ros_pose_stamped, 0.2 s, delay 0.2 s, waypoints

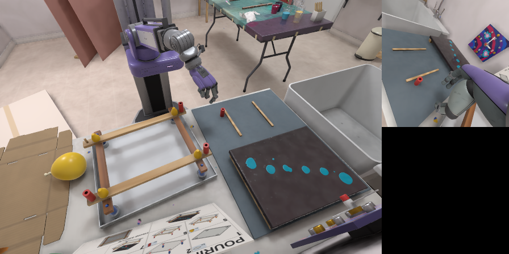R 616 164 146, 0 0 -100, 89 46 0, 41, tips 15 19 122, 24 76 123, 6 75 123, -8 31 78, -18 32 70. Base. Camera 1147 -75 639, -62 19 -76, 32 95 -3
pose: {position: {x: 0.6158, y: 0.1638, z: 0.1459}, orientation: {x: -0.521, y: -0.854, z: -0.001, w: 0.001}}
gripper: {position: 0.0415}
thumb: {thumb_x: 0.0153, thumb_y: 0.0193, thumb_z: 0.1221}
index: {index_x: 0.0235, index_y: 0.0762, index_z: 0.1231}
middle: {middle_x: 0.0058, middle_y: 0.0754, middle_z: 0.1231}
ring: {ring_x: -0.0084, ring_y: 0.0313, ring_z: 0.0783}
little: {little_x: -0.0179, little_y: 0.0324, little_z: 0.0698}
base: {forward: 0.0000, left: 0.0000, turn_left: 0.000}

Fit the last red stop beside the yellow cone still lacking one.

pose: {position: {x: 0.6260, y: 0.2396, z: 0.1009}, orientation: {x: -0.579, y: -0.815, z: -0.003, w: -0.003}}
gripper: {position: 0.0416}
thumb: {thumb_x: 0.0154, thumb_y: 0.0192, thumb_z: 0.1221}
index: {index_x: 0.0236, index_y: 0.0761, index_z: 0.1231}
middle: {middle_x: 0.0057, middle_y: 0.0756, middle_z: 0.1232}
ring: {ring_x: -0.0084, ring_y: 0.0315, ring_z: 0.0774}
little: {little_x: -0.0179, little_y: 0.0327, little_z: 0.0709}
base: {forward: -0.0003, left: -0.0006, turn_left: 0.000}
